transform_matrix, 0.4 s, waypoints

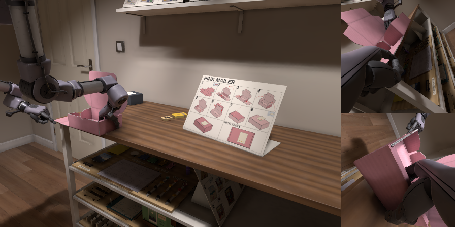R 448 -93 821, 45 8 -89, -15 99 1, 58, tips 15 10 124, 24 85 125, 5 83 125, -14 83 122, -36 84 109. L 339 306 769, 34 -30 -89, -32 85 -41, 0, tips 33 -78 94, 26 -110 121, 5 -40 64, -11 -38 59, -27 -36 54. Base. Camera -316 -928 1217, 81 51 -29, 54 -84 2
right matrix: -0.881 -0.151 0.449 0.448 -0.128 0.988 0.081 -0.093 -0.456 0.014 -0.890 0.821; gripper: 0.058; thumb: 0.015 0.010 0.124; index: 0.024 0.085 0.125; middle: 0.005 0.083 0.125; ring: -0.014 0.083 0.122; little: -0.036 0.084 0.109
left matrix: -0.884 -0.320 0.340 0.339 -0.424 0.854 -0.301 0.306 -0.195 -0.410 -0.891 0.769; gripper: 0.000; thumb: 0.033 -0.078 0.094; index: 0.026 -0.110 0.121; middle: 0.005 -0.040 0.064; ring: -0.011 -0.038 0.059; little: -0.027 -0.036 0.054
base: 0.000 0.000 0.000

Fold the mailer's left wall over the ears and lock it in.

right matrix: -0.882 -0.153 0.446 0.445 -0.135 0.988 0.071 -0.093 -0.452 0.002 -0.892 0.815; gripper: 0.059; thumb: 0.015 0.011 0.124; index: 0.024 0.086 0.126
left matrix: -0.949 -0.243 0.202 0.353 -0.298 0.902 -0.313 0.280 -0.106 -0.357 -0.928 0.837; thumb: 0.032 -0.078 0.094; middle: 0.005 -0.041 0.064; ring: -0.011 -0.038 0.058
